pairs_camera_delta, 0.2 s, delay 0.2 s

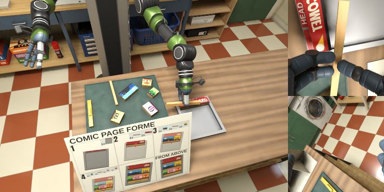R -442 -127 713, -22 98 1, -70 -16 69, 126, tips 0 -75 146, 12 74 147, -12 74 147. L 188 29 847, 8 71 70, 2 71 -71, 3, tips 0 10 129, 12 -9 131, -12 -9 131. Base. Camera 794, 4 -56 -83

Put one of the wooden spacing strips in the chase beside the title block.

R: position x=+1 y=+1 z=+0 | L: position x=+79 y=+24 z=+25 rotation rx=+19.9 ry=-14.1 rz=-4.6 grip=-3 thumb thumb_x=+0 thumb_y=-10 thumb_z=-6 index index_x=+0 index_y=+8 index_z=-4 middle middle_x=+0 middle_y=+8 middle_z=-4 | base forward=+0 left=+0 turn_left=+0.0
